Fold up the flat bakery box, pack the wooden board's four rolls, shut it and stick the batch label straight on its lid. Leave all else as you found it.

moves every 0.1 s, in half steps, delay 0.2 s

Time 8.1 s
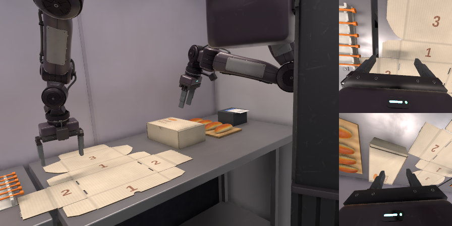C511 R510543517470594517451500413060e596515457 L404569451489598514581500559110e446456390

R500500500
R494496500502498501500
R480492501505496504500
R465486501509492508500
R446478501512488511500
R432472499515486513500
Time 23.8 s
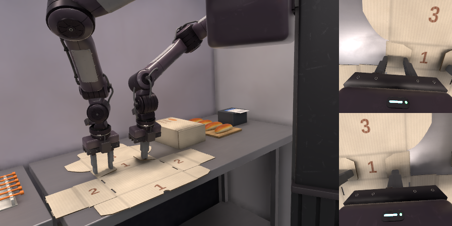C511 R469579481486597520581500558000e520473516 L433585459491599514581499558044e449467393

R579474521489500491500 L491478489
R601494500481500486500 L479442482
R610504474484500488500 L461430471
R608508456488500492500e537512519 L460446455
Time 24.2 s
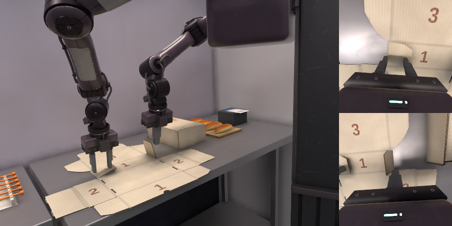C511 R485573485491599512581500558000e531469529 L431579458490599514581500558044e447463389

R606510449492500493500e523514507 L481472428495500496500
R601512448494500495500e522518506 L509492407491500492500
R600514449494500495500 L533504404490500494500
R592512455494500495500 L542506415490500494500
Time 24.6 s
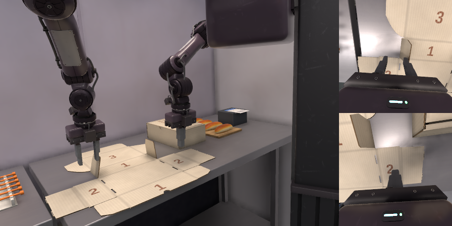C511 R508575475496600505581500558000e539472532 L427572443493599511581500558044e444457378

R558506473 L532502451
R522502493
L503500500
hold
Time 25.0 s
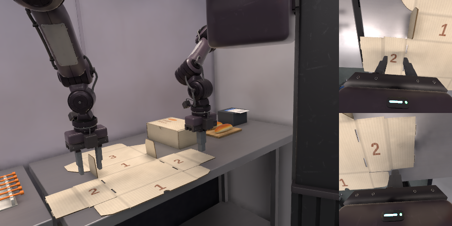C511 R521576468498600503581500558000e542476532 L433573431495600507581500558044e444456370

hold
hold
hold
R501500498
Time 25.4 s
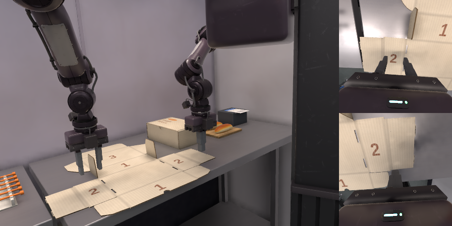C511 R521576469498600503581500558000e542476532 L432573432496600506581500558044e444456370

hold
hold
hold
hold
R514508493498500499540 L527510478498500499500
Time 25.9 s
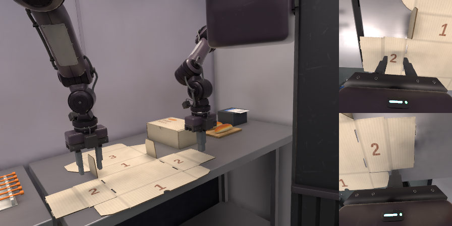C511 R521576468498600503581500558000e542476532 L432573432496600506581500558044e444456370

R523516488498500499540 L552522458497500497500
R527518487498500499540 L563526449497500497500
R526516485498500499540 L563524452497500497500e509526468
R526518485498500499540 L563526452495500496500e509524471
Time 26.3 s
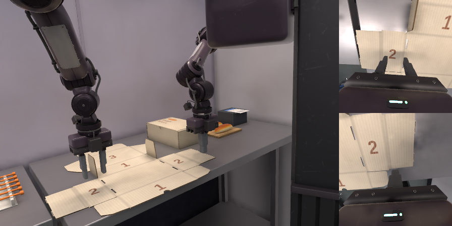C511 R523579467499600502581500558000e543478532 L439576426497600505581500558044e444458365

R525518487497500500535 L560526452495500496500
R526518488 L560526452496500499500
R526520488 L557524456496500499500
R515522492 L536524473
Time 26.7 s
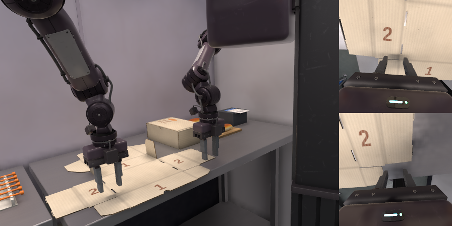C511 R529583464500600500581500558055e545481531 L452582415499600501581500558044e446462359

R502524494 L512524492
R488516492 L503520500
R481504486 L502510501
R482500487 Le503512500
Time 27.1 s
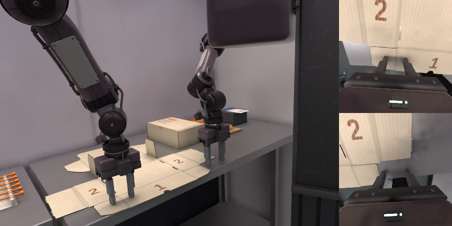C511 R531588462500600500581500558056e544484529 L459587410500600500581500558044e447465358

R491498492 L500510500
R492494493
R492488493e490492499
R491478492
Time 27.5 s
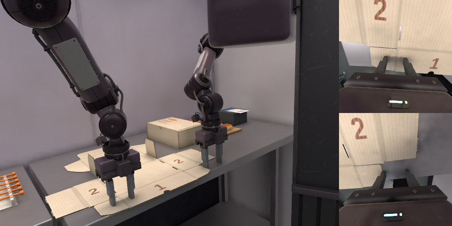C511 R529588461500600501581499559054e543485527 L459587410500600500581500558044e448465357

R488466489
R482456487499500502500
R475450480
R463450473
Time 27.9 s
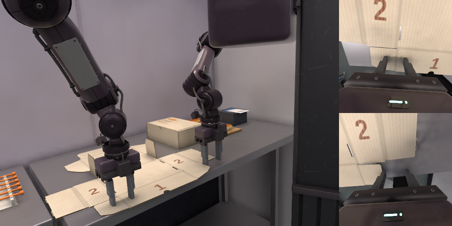C511 R528582460501600501581499559054e540482528 L459587410500600500581500558044e448465357

R454458465
R445474460
R442490457
R446502458
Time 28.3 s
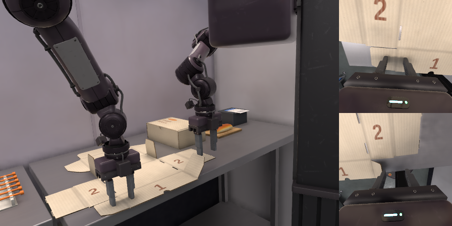C511 R521573455500600500581500558055e532481523 L459587410500600500581500558044e448465357

R449512461
R454524465
R460536470
R470544477
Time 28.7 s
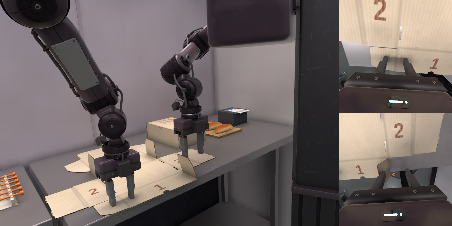C511 R509574446500600500581500559055e524484513 L459587410500600500581500558044e448465357

R479546484e491512474 L497506497
R489542491 L475490483e505496476
R495534496 L448476462
R500520500 L436480449
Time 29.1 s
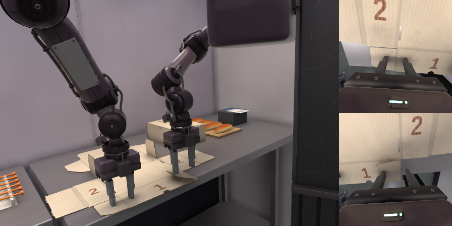C511 R502585441500600500581500559055e522487507 L456586409500600500581500558044e448465355

R502520501 L430494447
R502518501 L425502446
L428506448
L457516468
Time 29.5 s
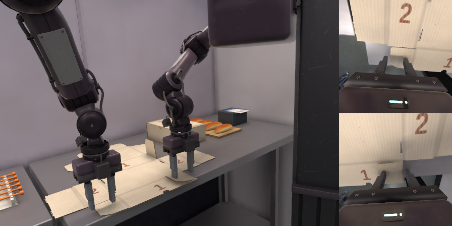C511 R502585441498600499581502559054e523487508 L441584397500600500581500558044e450461346

L488522492
L513514509
L522504517
L518500513
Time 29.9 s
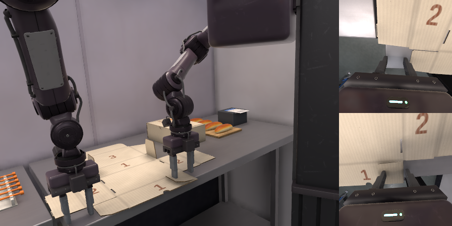C511 R502585441498600499581502559054e523487508 L436588394500600500581500558044e450462346

L510498506
L510494506501500498500
L510488506
L512478508
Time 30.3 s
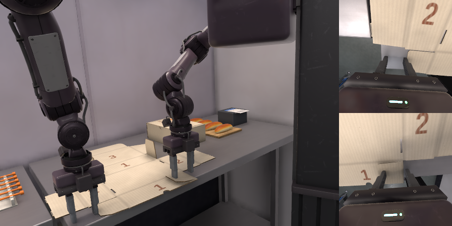C511 R502585441498600499581502559053e523487508 L438587395499600499581501559043e450462347

L513468509
L519458514
L527452521e498476493
L537452527
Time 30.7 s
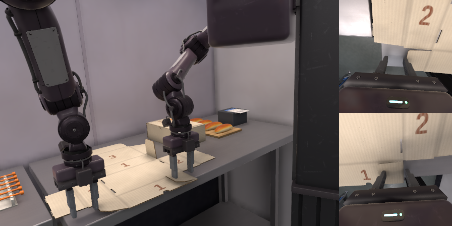C511 R502585441498600499581502559054e523487508 L438582395499600499581502559043e450459344

L546460535
L555476540
L558492543
L555502540
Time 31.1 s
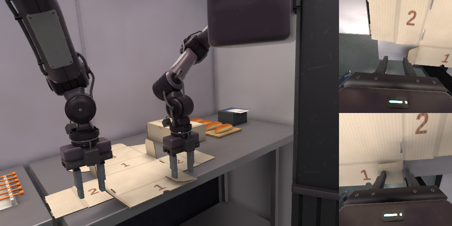C511 R502585441498600499581502559054e523487508 L446572401499600500581501558044e450456344

L552514538
L548526534
L543536530
L533544523
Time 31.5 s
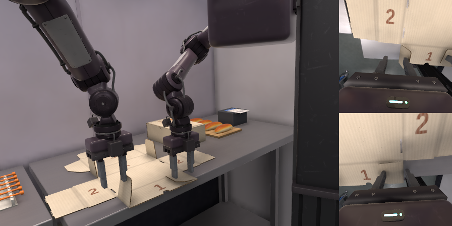C511 R502585441498600499581502559054e523487508 L458574410500600500581500558044e448460352

R504512501 L522548517e498528538
R512480508 L513544509
R525444517 L506534502
R540434527 L503520500
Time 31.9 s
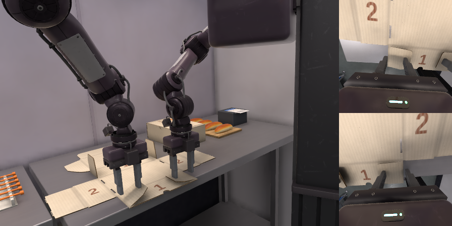C511 R502585442498600499581502559056e523487509 L464584414500600500581500558044e448467360

R552444538e513470546 L501512498
R550440541e499446544 L492480491
R542436534e483426535 L479444482
R527458518e484446518 L463432473
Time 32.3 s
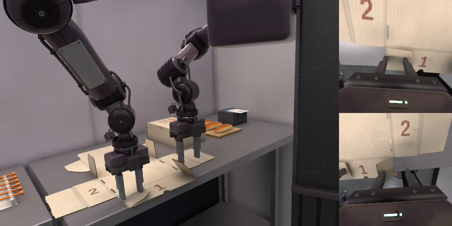C511 R512570449499600500581501559055e525479518 L464584414501600500581499558044e448466358

R513486503 L456442462
L455440461
L459436467
L478458483
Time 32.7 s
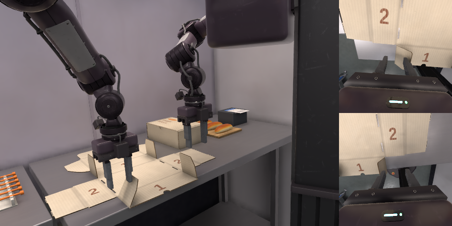C511 R515565451500600500581500559055e523472520 L456572408500600500581500558044e449456347

R503500503 L495486496
hold
hold
hold
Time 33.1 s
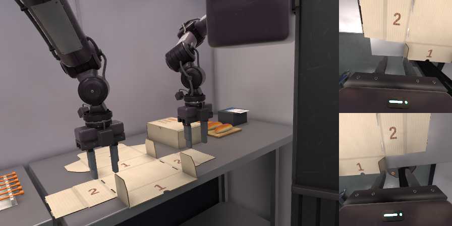C511 R515565451500600500581500559055e523472520 L451564405500600500581500558044e450453343

hold
R498500496500526500537e491492495 L509498523500472500540
R494500492500550500500e485488490 L515498550500444500540
R491500489500558500500e491500489 L516498561500434500540
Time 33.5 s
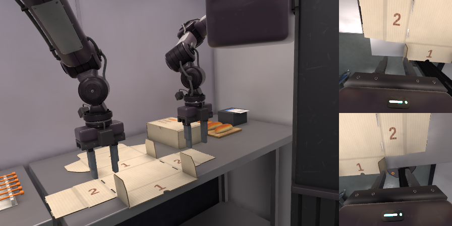C511 R515565451500600500583500556055e522471520 L451565405500600500579500561044e449454345

R491500489500558500500e489500488 L514498560500434500540
R492500491500558500500e485492487 L517496557500434500540
R492498488500558500500e491498492 L518496555500434500539
R492498488499558502500e498506493 L517496557500434500500
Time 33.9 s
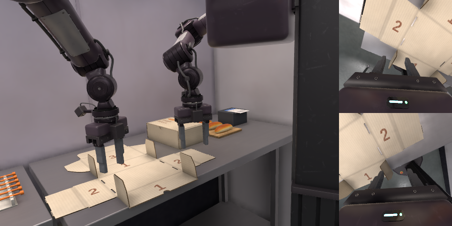C511 R512565449500600500599500516081e519470517 L454564418500600500541500591068e446458355

R492500488499558502500e489494488 L517498557499434502500
R492500491500558500500e488494487 L515498558499434502500
R491500492500558500500e495502490 L517498557500434500500
R492500488500558500500e489494488 L517504557500434500500
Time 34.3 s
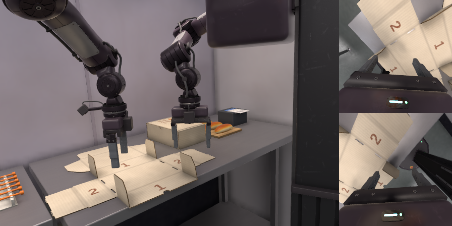C511 R510565446500600500596500472092e517470514 L458564430500600500492500600100e445463367

R492502488500556500500e489496485 L518514555500438500500
R492508491500552500500e498510490 L519542543500456500500
R494520492500546500500e505522494 L519572527502476501500
R495542496500534500500e509530492 L517586514502490501500
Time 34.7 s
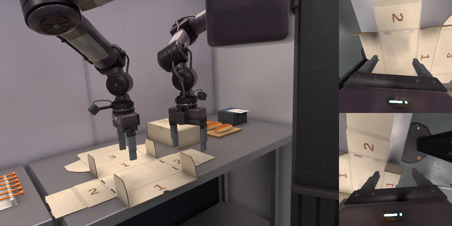C511 R507566443500600500572500430092e515471512 L461568444501600500445501584100e447470378

R498564499500520500500e512534492 L513582509
R500574500e512534489 L509558505
R499566502499502502500 L504534501
R496520507 L501520498
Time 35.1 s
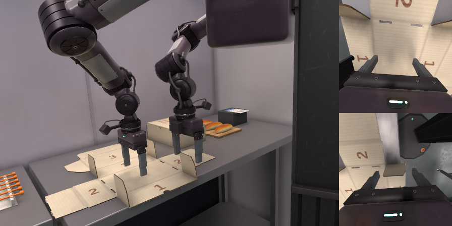C511 R506576443501600500559500419092e517478509 L464584446500600500442500581100e451478383

R494470513 L503514500
R486448519
R482452527
R477458533
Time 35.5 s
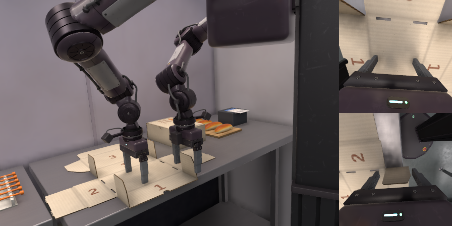C511 R505578445500600500558500419092e518476512 L464587446500600500442500581100e452479384

R471462539
R468472549
R464482554e506468524
R463492555
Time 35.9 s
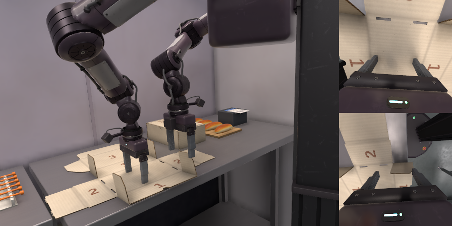C511 R499568452501600498558498419094e520470518 L464587446500600500441500581100e452479384

R462502559
R463516558
R467526553
R481526537
